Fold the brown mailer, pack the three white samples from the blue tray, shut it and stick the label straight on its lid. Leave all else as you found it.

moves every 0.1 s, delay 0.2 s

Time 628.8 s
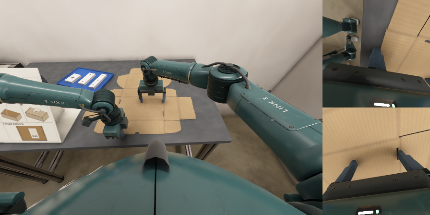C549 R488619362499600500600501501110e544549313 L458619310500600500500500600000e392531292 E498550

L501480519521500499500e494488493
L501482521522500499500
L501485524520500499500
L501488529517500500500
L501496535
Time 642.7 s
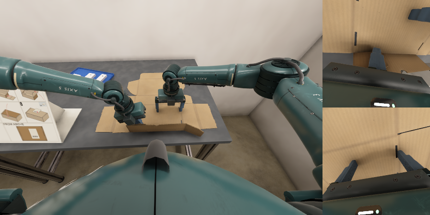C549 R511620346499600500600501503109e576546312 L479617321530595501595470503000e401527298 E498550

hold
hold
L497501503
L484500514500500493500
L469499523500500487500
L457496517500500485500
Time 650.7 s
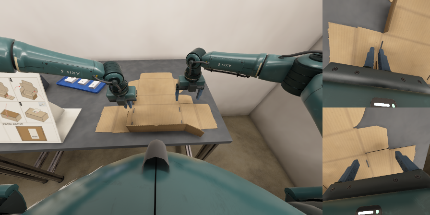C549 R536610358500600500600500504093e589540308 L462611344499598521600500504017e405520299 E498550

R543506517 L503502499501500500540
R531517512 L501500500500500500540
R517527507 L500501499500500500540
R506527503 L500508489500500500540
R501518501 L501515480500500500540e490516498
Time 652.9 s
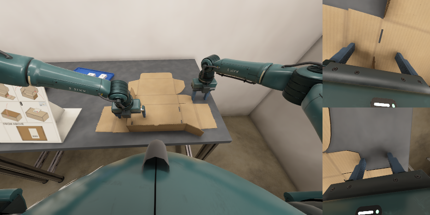C549 R553620367500600500600500504058e593546306 L465620337499597525600500504110e406527302 E498550

R491484501499500504500
R487479501499499510500
R482481500499499516500
R479487500499499520500
R477492500499499521500
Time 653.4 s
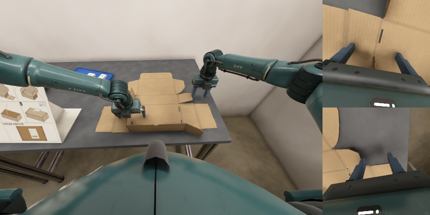C549 R551613367490599499599510503058e596544305 L465620337499597525600500504110e406527301 E498550

R475495500499500519500
R472497500499500517500e502506498
R469501500499500511500
R470500501500500506500
R469504500500500500500
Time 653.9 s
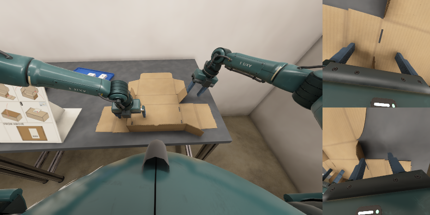C549 R539609367461592499592540503059e598547303 L465620337499597525600500504110e406527301 E498550

R470507500500500494500
R471511501500500488500
R473514501501500485500
R479519501501500484500
R484520501500500484500
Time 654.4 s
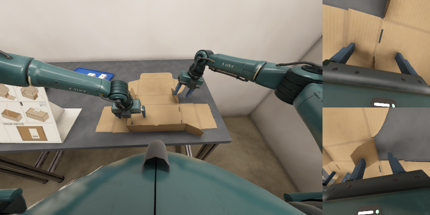C549 R524612366472596499596528503059e586547309 L465620337499597525600500504110e406527301 E498550

R491514502500500489500
hold
hold
hold
hold
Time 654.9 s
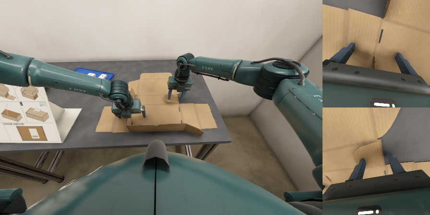C549 R520617366488599500599512504059e576547312 L465620337499597525600500504110e406527302 E498550

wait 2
R498501501
R491496501500500499500
R483490501500500498500
R479486501500500497500
R481486502499500497500
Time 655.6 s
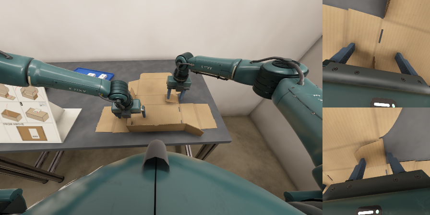C549 R516615366489599500599511504059e574545313 L465620337499597525600500504110e406527301 E498550

R495488504497500497500
R512490507495500496500
R521491509494500496500
R521492509493499496500
R521492509493499496500
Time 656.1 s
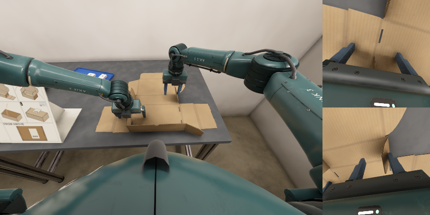C549 R517608367495600494600505503059e568542314 L465620337499597525600500504110e406527301 E498550

R519492508494500496500
R513495506496500497500
hold
hold
hold
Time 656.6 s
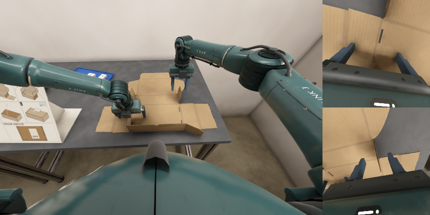C549 R524605370500599486600500504059e564541315 L465620337499597525600500504110e406527301 E498550

hold
R500502502
R500503503
R500504503
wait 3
R500501502500500500460
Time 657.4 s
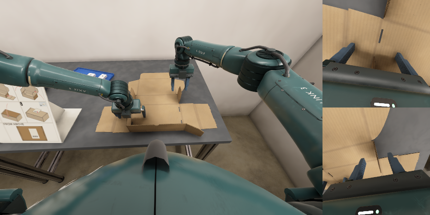C549 R524605370500599486600500504059e563541315 L465620337499597525600500504110e406527301 E498550

R500501502500500500460
R500501502500500500460
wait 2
R500502502499500500460
R500502502499500500460
R499502501500500500464
hold
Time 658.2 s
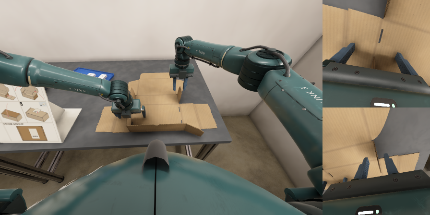C549 R524605370500599486600500504031e563541315 L465620337499597525600500504110e406527301 E498550

hold
hold
hold
hold
hold
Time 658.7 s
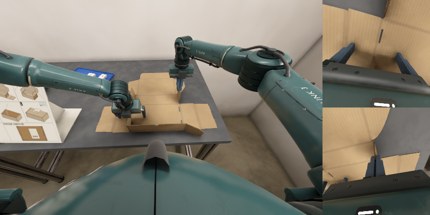C549 R524605370500599487600500504002e564541315 L465620337499597525600500504110e406527301 E498550

R501497493503500500506
R501492483506500500500
R501491475506499500500
R500493472505499500506
R499497470505498501500
R499501469505498501506e527492491 L498515501
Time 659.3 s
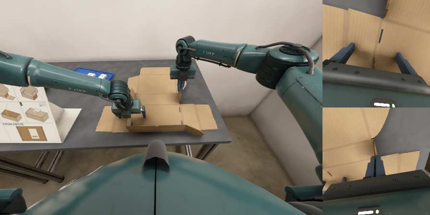C549 R525603365500600496600500502003e575538313 L465620337499597524600500502110e406527301 E498550

R498506469504498501500
R498511470504498500500
R498516471504498500500
R499520473505498500500
R499522477504498500500
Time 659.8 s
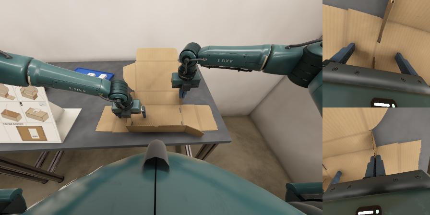C549 R525602351500599513600500502003e591534308 L465620337499597524600500501110e406527301 E498550

R498521482504498501500
R498516489
hold
hold
hold
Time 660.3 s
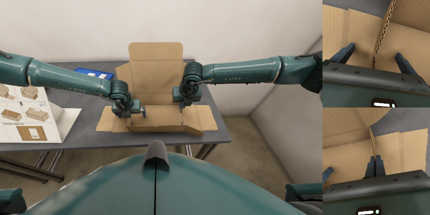C549 R525608343499597523600500503003e595536306 L465620337499597525600500501110e406527302 E498550

R499510497504499499490 L498503501502499499460
R499513495510499499500 L498492500505501500460
R499515494513498500500 L499488496510501500460
R499514493512498499500 L500488492514500500460
R500511495507499499500 L500496491514500500460
